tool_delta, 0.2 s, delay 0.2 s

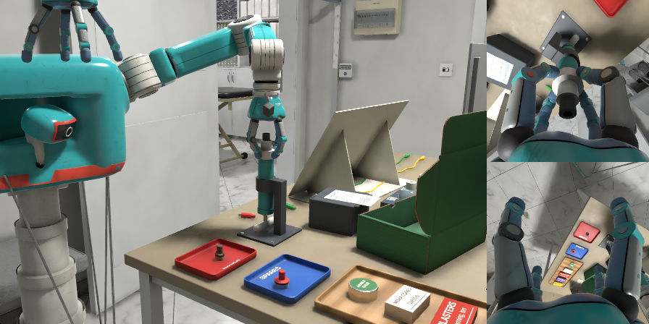R -281 0 769, 0 100 0, 84 0 54, 126, tips 0 -73 123, 72 0 123, 0 72 123, -72 0 123. L 50 215 996, 0 100 0, -70 0 -71, 34, tips 0 24 123, 24 0 123, 0 -24 123, -24 0 123. Camera 410, 0 23 97, 100 0 0

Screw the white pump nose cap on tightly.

R500500500 L500500499500499603485t500488495i484500493m500518492r516500493
